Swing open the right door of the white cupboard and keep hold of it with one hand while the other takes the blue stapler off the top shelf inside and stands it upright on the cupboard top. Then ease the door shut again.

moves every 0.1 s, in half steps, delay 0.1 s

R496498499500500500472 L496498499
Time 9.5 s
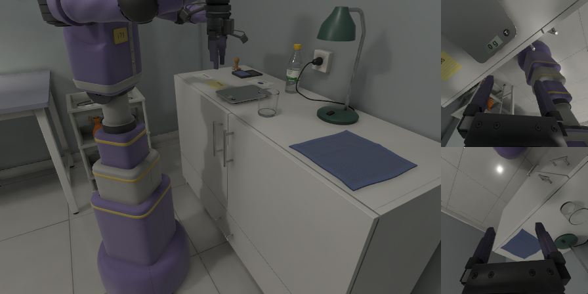C530 R497539448500600500530500596068e455502410 L497564527500600500470500405068e455519564

R496500501502504499500 L495500497498502501500
R495502506504508501500 L494504493498504499500
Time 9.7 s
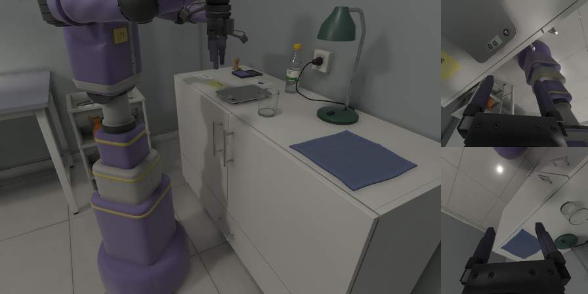C530 R497539448500600500531500595063e455502410 L497565527499600499470499405068e455519564

R495506512509518502500 L489512484493508498500
R493508519515530502500 L483522478489514499500
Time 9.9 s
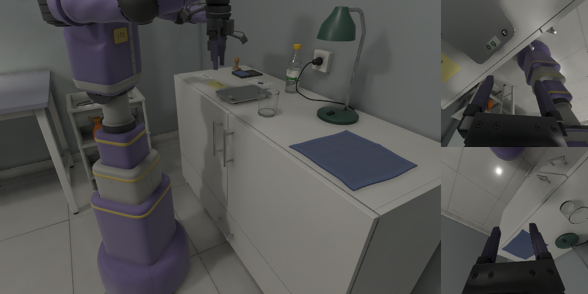C530 R497540449499600502534498594041e455503411 L496565526500600498468498405068e454519564

R492510523520538504500 L479526473487520500500
R493512527523542506500 L478528469485522498500
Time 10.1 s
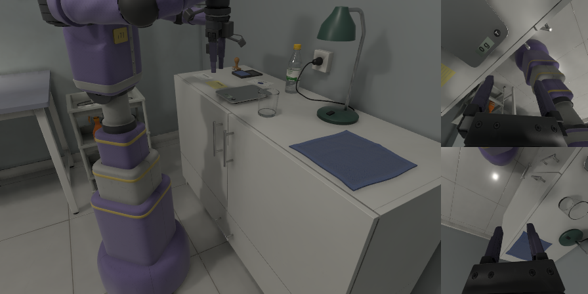C530 R496541452499599511550491586040e455505410 L494569523500600492460493409068e453519565

R494514529524542503500 L476530469482522497500
R494514529524542503500 L476530469484520494500
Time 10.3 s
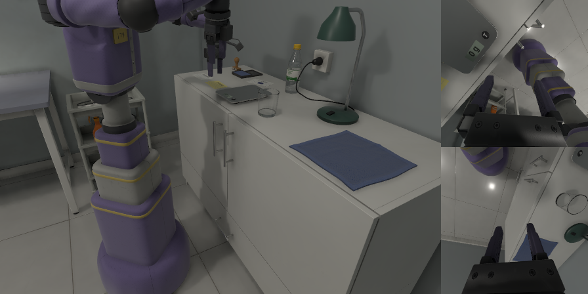C530 R496543455499598518561487578040e455506410 L493572520500599487454489412068e453519565

R496512528525544505500 L476530469483520492500
R496512528525544505500 L477530471483520492500
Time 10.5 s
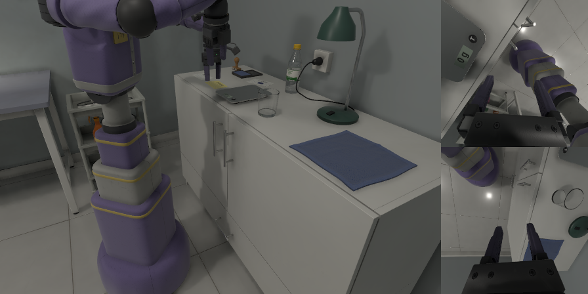C530 R496544458501596527573481566040e454509408 L490576516501598481447484417068e452520566

R496512528525542505500 L477530471485520492500
R496512528525542505500 L475528472486520489500
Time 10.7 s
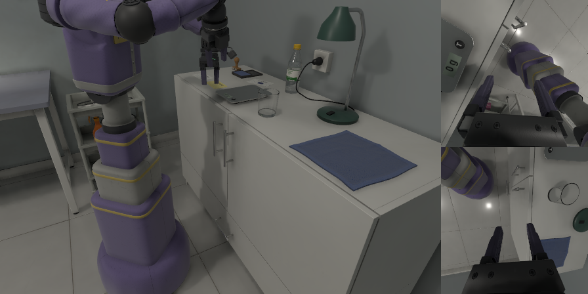C530 R496546461504594535583477550040e453512407 L488579513502597475440481422068e450520566

R496512528525542505500 L475528472486520488500
R497512526525540505500 L475528472486520488500
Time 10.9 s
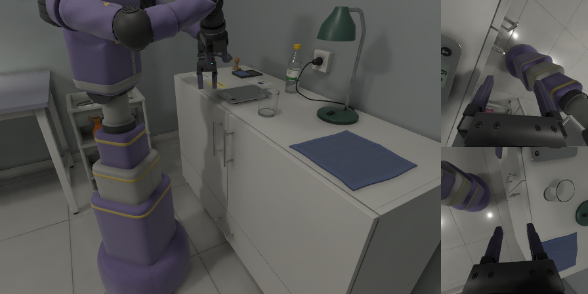C530 R496548466510589544592475529040e451517406 L485584509505595468432480430068e449522566

R497510526525540507500 L475528472486520488500
R499510525525542507500 L474528474487518485500
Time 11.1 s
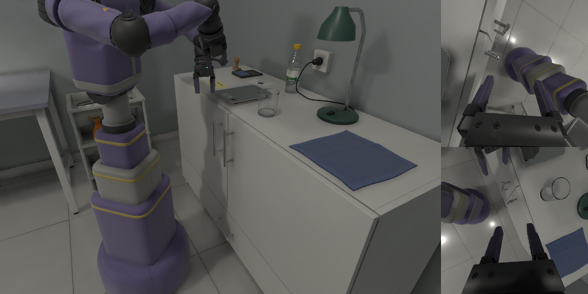C530 R496549469515585551596476512040e450520405 L482587506506592462425479437068e448523566

R499510525525540505500 L474530474489518484500
R497510526525540505500 L474530474489520484500
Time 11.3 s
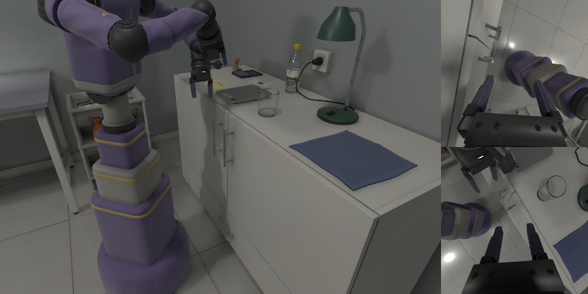C530 R496550471520581554597477499040e449521404 L480590504508591459421481441068e447524566

R499510523523540508500 L474526476490520482500
R499510523523538508500 L475526478490518482500
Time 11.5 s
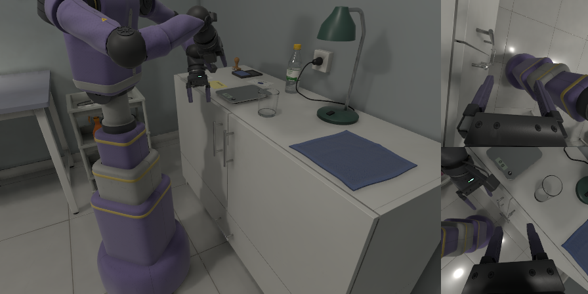C530 R496552475528576559596482477040e447526404 L477594501511588453414485450068e445527566

R499510523523538508500 L475524478490518482500
R500510521523538508500 L473524479492518481500
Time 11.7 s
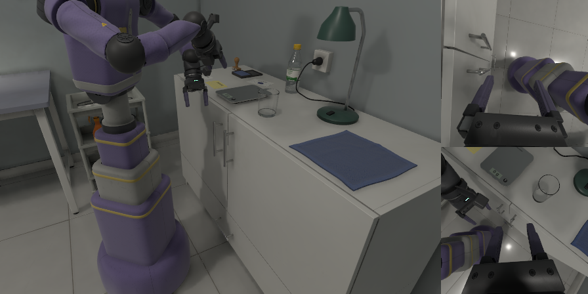C530 R496553477533572560593486466040e446528404 L475596499513586450411488455068e444529566

R499510517521534506500 L476522482495516483500
R498508515519528507500 L481518485497514484500
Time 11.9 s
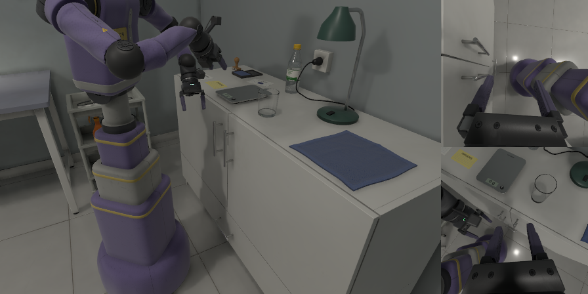C530 R497554480541567561586493449040e444533406 L472600497516583446407494463068e441532565

R499506511514520504500 L484512488499510488500
R498502507507514502500 L489506493498506492500
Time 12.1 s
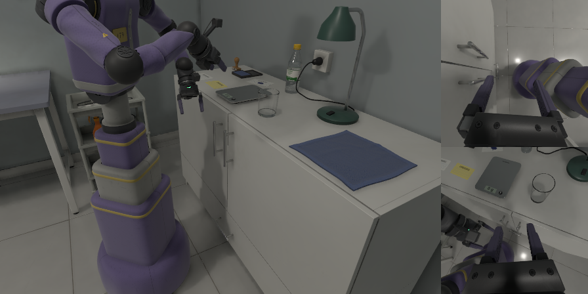C530 R497555481545565562582498442040e443535407 L470601495518581445405499467068e440534564

R497500503 L493502496
R498500501502502501500
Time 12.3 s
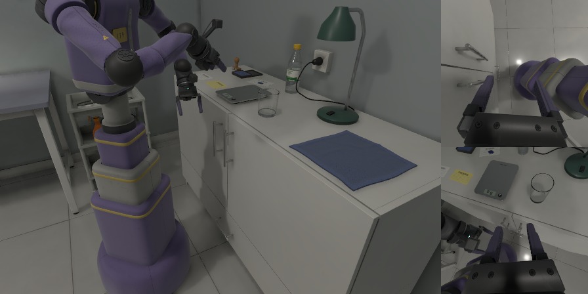C530 R497555482546564561580499440040e443536407 L470602495518581444405500469068e440534564

hold
hold
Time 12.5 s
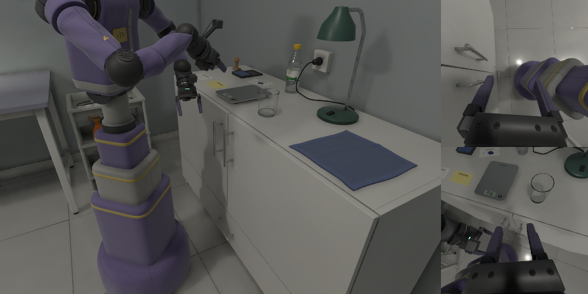C530 R497555482546564561580500439040e443536408 L470602495518581444405500469068e439534564

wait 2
R495498497
R493498498 L496498499
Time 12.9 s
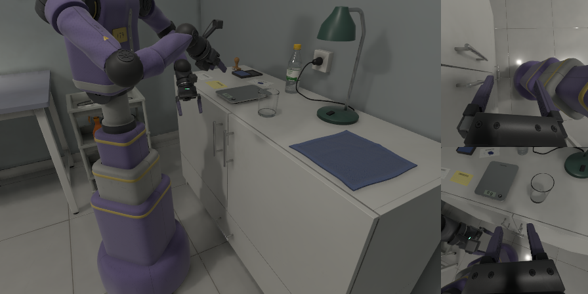C530 R497555482546564561580500439040e443536407 L470602495518581444405500468068e439534564

hold
hold
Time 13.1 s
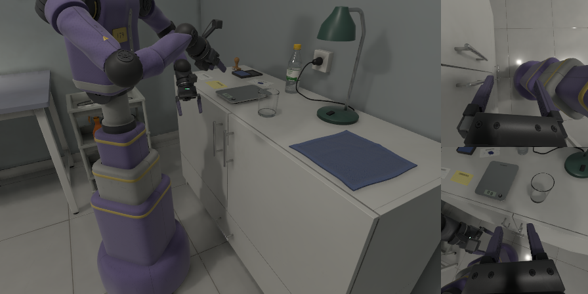C530 R497555482546564561580500439040e443536407 L470602495518581444405500468068e439534564

R498498499
R498500499 L498500499
R498508499e501512504 L498508499e504510499
R498518499e501526504 L498518499e506518500
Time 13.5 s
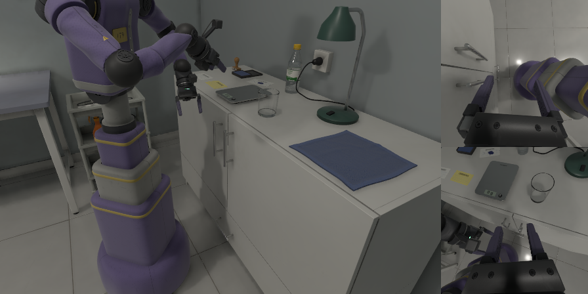C530 R497556482546564561580500439040e443537407 L470602495518581444405500468068e439534564

R498526499e501536504 L498526499e506526500
R496534499e501544504 L496532499e504534499
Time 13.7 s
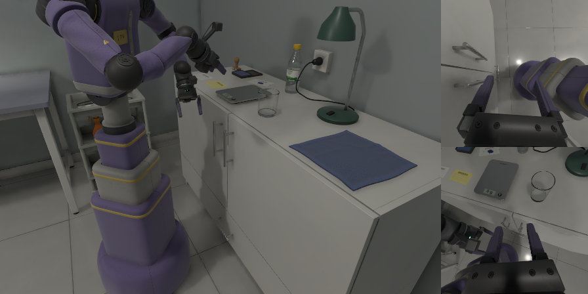C530 R497558482546564561580501439040e443539408 L470604495518581444405500468068e440536564

R496540499e501548504 L496540499e504540499
R498548499e499552504 L498548499e505546496
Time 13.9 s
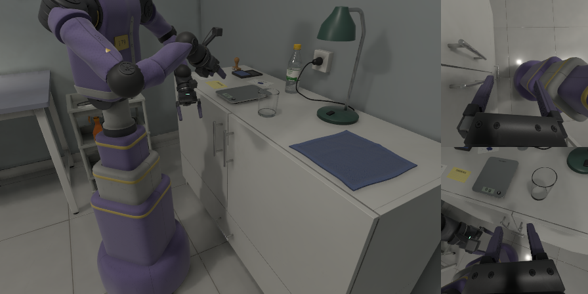C530 R497562482546564561580501439040e442544408 L469608495518581444405500468068e440540564

R498550499e499552504 L498550499e505546494
R498542499e501546504 L498542499e505542496
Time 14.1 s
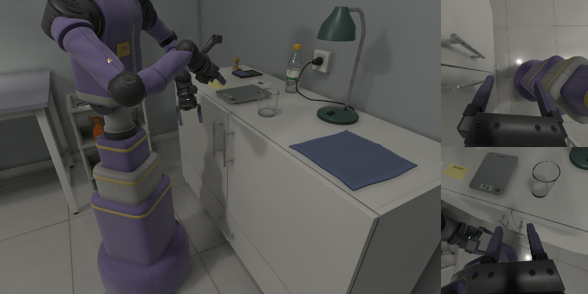C530 R497568482546564561580500439040e442550408 L469614495518581444405500468068e440545564

R498534499e505542503 L498534499e506536500
R498536499e505542503 L498536499e506538500
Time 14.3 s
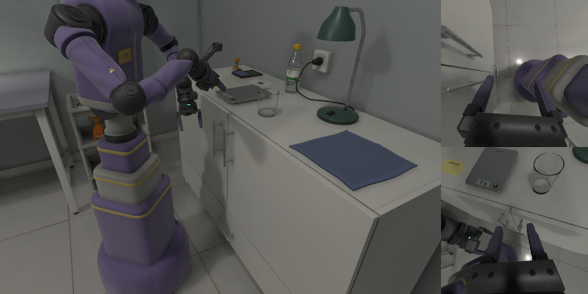C530 R497574481546564561580500440040e442558408 L469620495518581444405500468068e441552564

R498540499e505544503 L498540499e504540499
R496540499e503546503 L496540501e504540499
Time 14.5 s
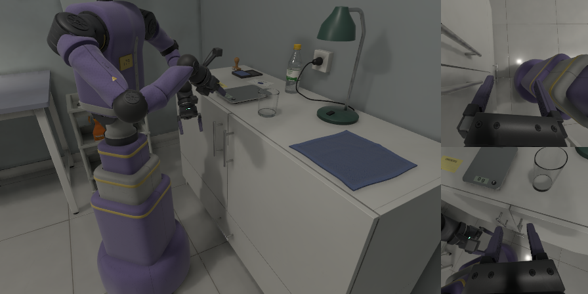C530 R497577481546564561580500439040e442561408 L469623495518581444405500469068e441554564

R496538499e505544503 L496536501e504538501
R498538499500500500500e505544503 L498538499e506540498
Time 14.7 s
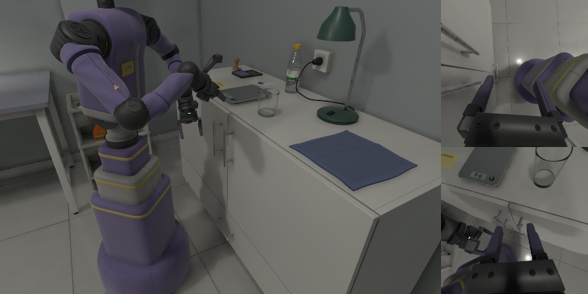C530 R496583481546564561580500439040e443568408 L469629495518581444405500468068e441561564

R498538499e505544503 L498538499e506540498
R498540499e504544501 L498538499e506540498
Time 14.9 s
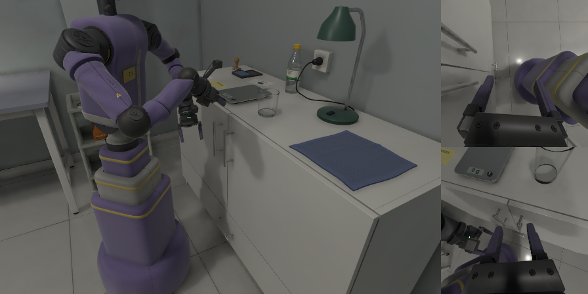C530 R497587481546564561580501439040e443574409 L469634495518581444405500468068e441565564

R498538499e504544501 L498538499e506540498
R498538499e505544503 L498538499e506540498
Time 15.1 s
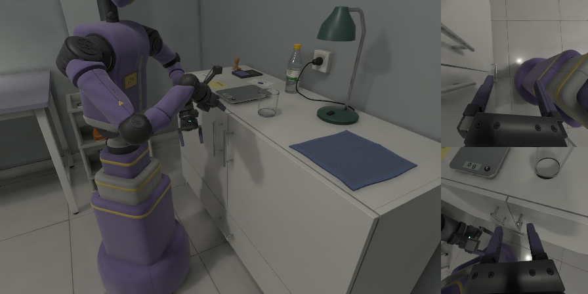C530 R497591481546564561580500439040e443576408 L469637495518581444405500468068e442567564

R498536499e505544503 L498536499e506538500
R498536499e505544503 L498538499e506538500
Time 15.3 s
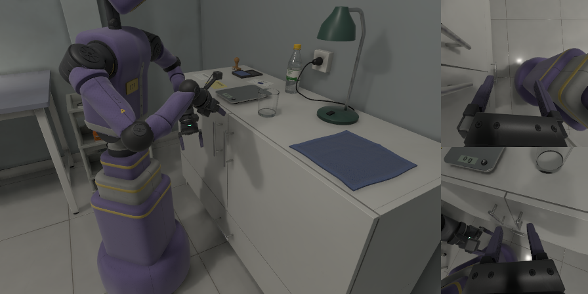C530 R497595481546564561580501439040e443581409 L469641495518581444405500469068e442572564

R498538499e505544503 L498538501e506540498
R498538499e505544503 L498536501e504538499
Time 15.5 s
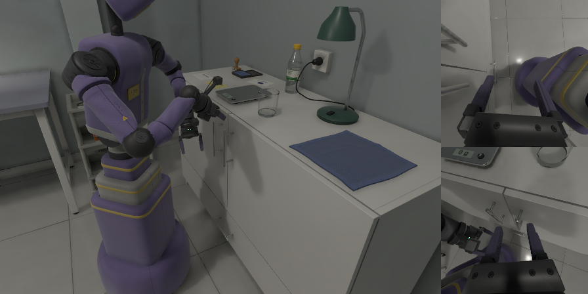C530 R497601481546564561580501439040e444589409 L469647495518581444405500468068e443578564

R496536501e507544502 L498536499e506538500
R496540501e505546503 L498540499e506540498
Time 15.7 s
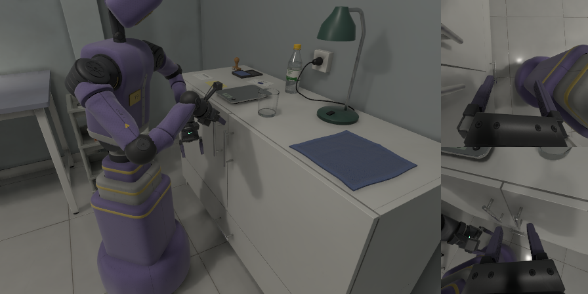C530 R497605481546564561580501439040e444594409 L469651495518581444405500469068e443582564

R498540499e504546501 L498538499e506540498
R498538499e504546501 L498538499e506538498
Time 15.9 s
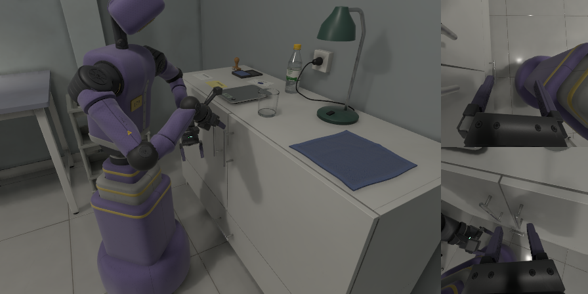C530 R496610482546564561580501439040e445599409 L469656495518581444405500468068e443587564

R498536499e505546503 L498538501e506538498
R498532499e507544502 L498534501e506536500
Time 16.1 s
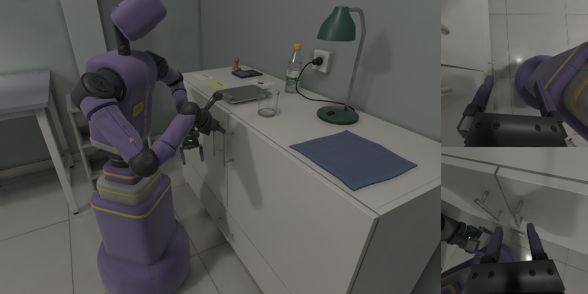C530 R496614481546564561580500439040e445605409 L469660495518581444405500469068e444591564

R498526499e511542503 L498526499e507530502
R498516501e509530503 L498516499e507522502
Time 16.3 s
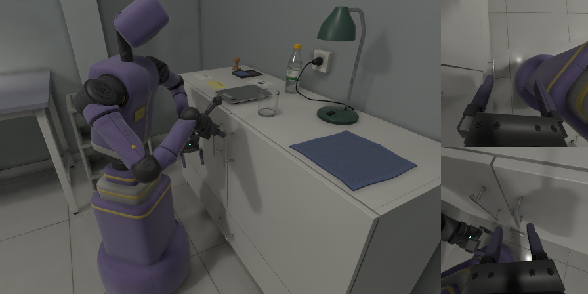C530 R496618481546564561580500439040e446609409 L469664495518581444405500468068e444594564

R498506501e503514503 L500506500
R498500499499500498500
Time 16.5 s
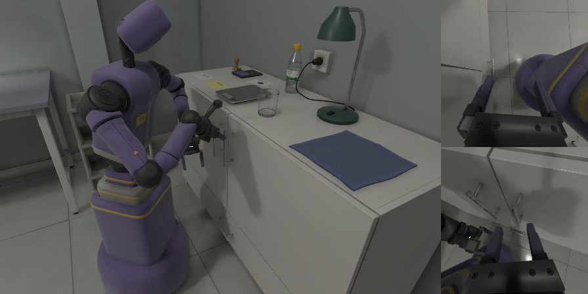C530 R497619482546564561580500439040e447611409 L470666495518581444405500468068e445595564

L496500499
hold
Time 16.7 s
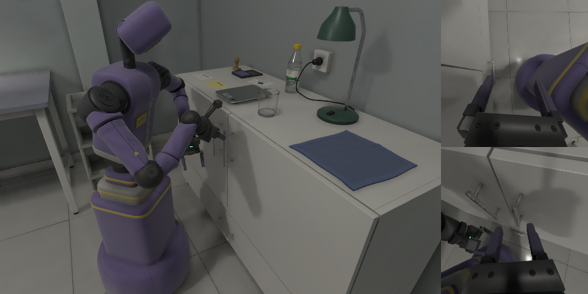C530 R496619481547564561580500440040e446611409 L470666495518581444405500468068e445595564

hold
R498502501
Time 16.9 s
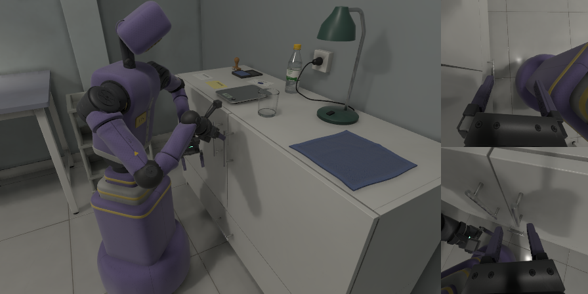C530 R496619481547564561580500439040e446611409 L470666495518581444405500468068e444595564

R504508507
R511518516
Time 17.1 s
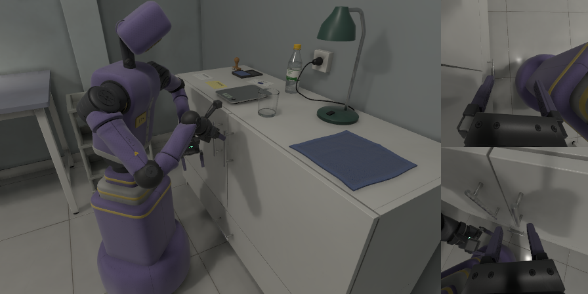C530 R497620482547564561580500439040e446611410 L470666495518581444405500468068e444595564

R518528524
R522534531
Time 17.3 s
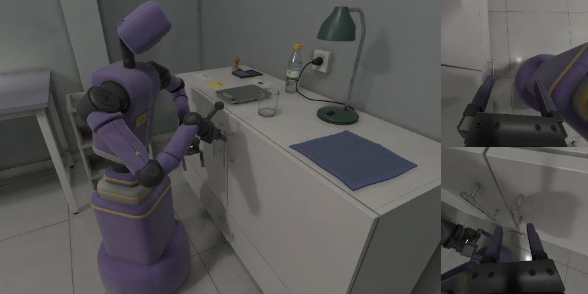C530 R499622484546564561580500440040e447612411 L470666495518581444405500468068e444595564

R521532529500500500500
R518526524
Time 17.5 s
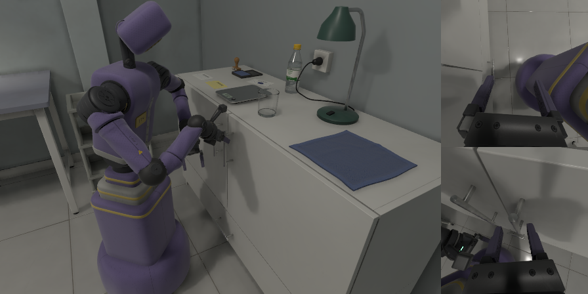C530 R502627489546564561580500440040e448613416 L470666495518581444405500468068e444595564

R511518516500500500500
R505510509
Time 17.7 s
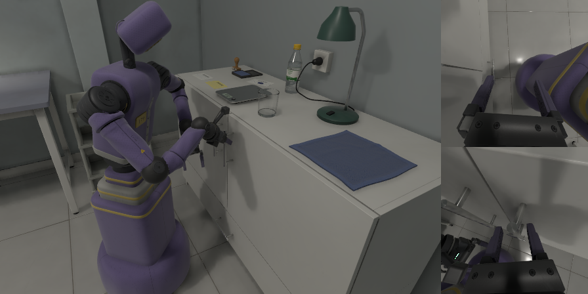C530 R504629491546565561580500440040e449613418 L470666495518581444405500468068e444595564

R501504504
hold
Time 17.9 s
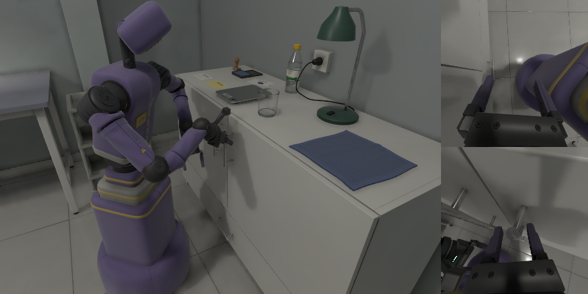C530 R504630491546565561580500440040e449613419 L470666495518581444405500468068e444595564

hold
R498498499500500500460
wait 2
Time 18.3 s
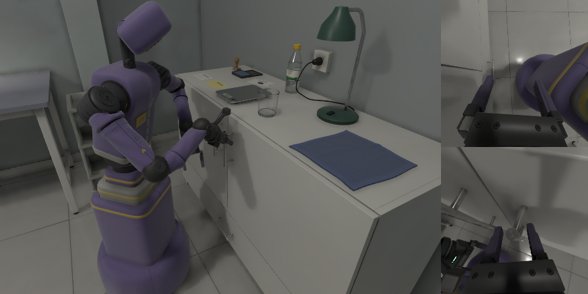C530 R504630491546565561580500440040e449613419 L470666495518581444405500468068e444595564

hold
hold
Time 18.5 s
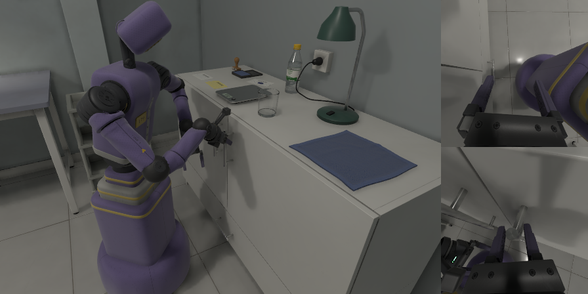C530 R504630491546565561580500440016e449613419 L470666495518581444405500468068e444595564

hold
hold
